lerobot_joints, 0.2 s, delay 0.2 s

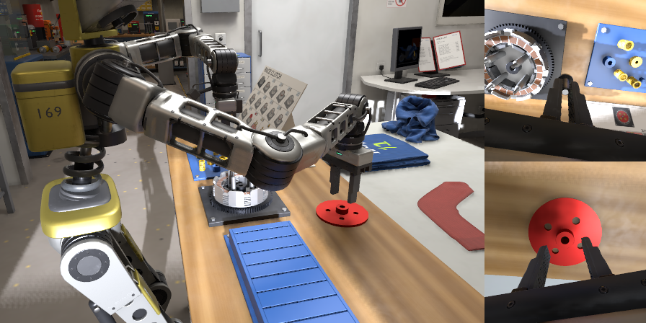R joints 62 39 -57 76 65 -98 22, 529 -274 56, 0 0 -100, -13 99 0, 46. L joints 98 15 -96 110 -83 84 -102, 337 -6 140, -1 0 -100, 29 96 0, 10. Torso joints 433. Base. Camera -13 -915 468, 37 85 -37, 91 -41 -2
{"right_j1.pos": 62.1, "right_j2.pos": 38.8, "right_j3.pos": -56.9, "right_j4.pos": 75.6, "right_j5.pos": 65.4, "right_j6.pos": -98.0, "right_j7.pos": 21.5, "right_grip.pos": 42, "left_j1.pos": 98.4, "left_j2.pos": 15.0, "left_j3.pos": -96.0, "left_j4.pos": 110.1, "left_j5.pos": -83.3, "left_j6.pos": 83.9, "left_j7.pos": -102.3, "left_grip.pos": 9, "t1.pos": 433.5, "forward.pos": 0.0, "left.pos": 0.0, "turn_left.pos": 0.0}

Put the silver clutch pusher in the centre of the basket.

{"right_j1.pos": 62.1, "right_j2.pos": 38.8, "right_j3.pos": -56.8, "right_j4.pos": 75.7, "right_j5.pos": 65.4, "right_j6.pos": -98.0, "right_j7.pos": 21.5, "right_grip.pos": 42, "left_j1.pos": 98.6, "left_j2.pos": -0.7, "left_j3.pos": -94.1, "left_j4.pos": 96.0, "left_j5.pos": -81.8, "left_j6.pos": 84.9, "left_j7.pos": -95.8, "left_grip.pos": 0, "t1.pos": 433.3, "forward.pos": -0.1, "left.pos": 0.0, "turn_left.pos": 0.0}
